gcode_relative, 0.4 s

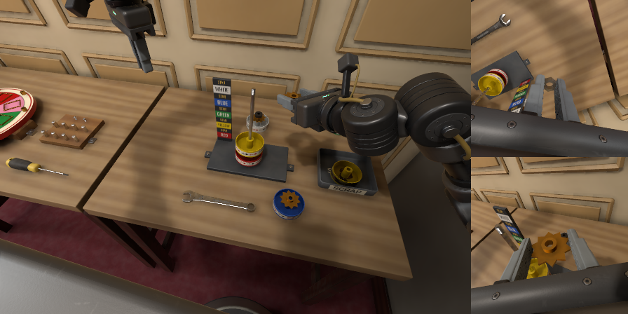R 582 3 262, 74 57 -35, 61 -79 0, 51. L 538 344 317, 0 0 -100, 59 80 0, 16. Base. Head 15 50. Camera 125 20 567, 62 17 -77, 26 -97 0

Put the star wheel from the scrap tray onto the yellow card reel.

T1 G91 G1 X-6.7 Y72.4 Z27.4 A0.2 B0.0 C4.7 S48.5
T2 G91 G1 X0.0 Y0.0 Z0.0 A0.0 B0.0 C0.0 S0.0
